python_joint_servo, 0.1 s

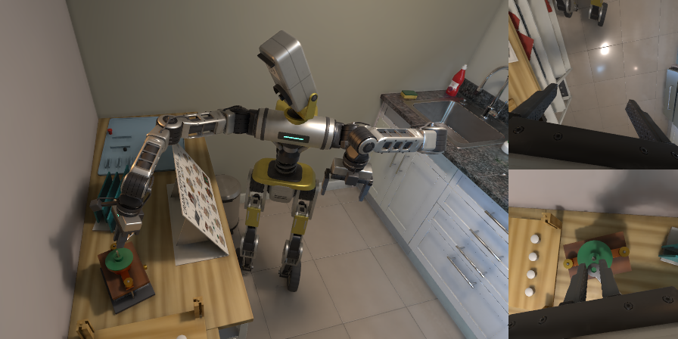R joints 106 47 -108 55 -96 79 56, 598 -476 225, 25 -28 -93, -75 -67 0, 20. L joints 131 45 -101 108 -57 98 -117, 365 171 343, 0 0 -100, 0 100 0, 110. Torso joints 479. Base. Camera 1125 -59 1047, -75 -6 -66, -15 99 8
right.servo_j([1.853, 0.827, -1.881, 0.962, -1.677, 1.381, 0.975])
right.gripper.move(0.020)
left.servo_j([2.291, 0.777, -1.765, 1.889, -0.991, 1.716, -2.036])
left.gripper.move(0.110)
torso.move(0.479)
base.move(0.000, 0.000, 0.000)

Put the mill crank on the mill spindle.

right.servo_j([1.850, 0.826, -1.880, 0.955, -1.677, 1.379, 0.970])
right.gripper.move(0.000)
